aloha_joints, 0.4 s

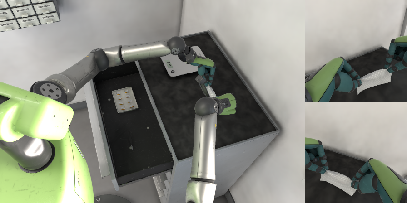R joints 69 0 -65 74 28 -66 77, 662 169 250, 14 43 -89, 99 -4 14, 0, tips 14 38 125, 16 52 126, 6 45 63, -10 43 56, -22 42 51. L joints 53 51 -41 87 72 -55 26, 668 282 249, 11 -44 -89, -99 4 -14, 0, tips 15 -38 125, 17 -51 125, 6 -45 63, -10 -43 56, -22 -42 51. Camera 230 -289 1049, 18 56 -81, 95 -30 0
[0.930, 0.893, -0.710, 1.514, 1.259, -0.968, 0.453, 0.00, 0.015, -0.038, 0.125, 0.017, -0.051, 0.125, 0.006, -0.045, 0.063, -0.010, -0.043, 0.056, -0.022, -0.042, 0.051, 1.200, -0.001, -1.140, 1.284, 0.488, -1.160, 1.348, 0.00, 0.014, 0.038, 0.125, 0.016, 0.052, 0.126, 0.006, 0.045, 0.063, -0.010, 0.043, 0.056, -0.022, 0.042, 0.051]

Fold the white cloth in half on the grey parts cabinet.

[0.930, 0.893, -0.709, 1.515, 1.259, -0.968, 0.453, 0.00, 0.016, -0.051, 0.121, 0.019, -0.038, 0.121, 0.006, -0.045, 0.062, -0.010, -0.043, 0.056, -0.021, -0.041, 0.051, 1.200, -0.001, -1.141, 1.285, 0.488, -1.160, 1.348, 0.00, 0.016, 0.053, 0.120, 0.019, 0.038, 0.121, 0.006, 0.045, 0.063, -0.010, 0.043, 0.056, -0.021, 0.042, 0.051]
